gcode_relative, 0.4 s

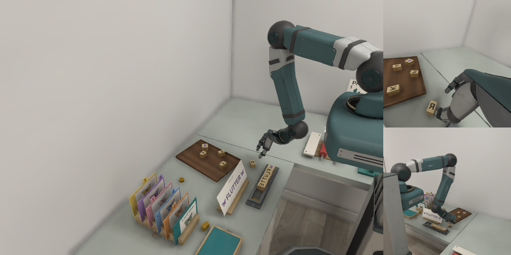R 398 -122 77, 39 30 -87, 48 -87 -9, 25, tips 15 19 124, 15 75 125, 6 43 74. Camera 146 840 847, 45 -71 -54, -86 -50 -6

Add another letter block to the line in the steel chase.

G91 G1 X-1.0 Y0.3 Z-3.8 A-3.1 B-1.9 C2.0 S25.3
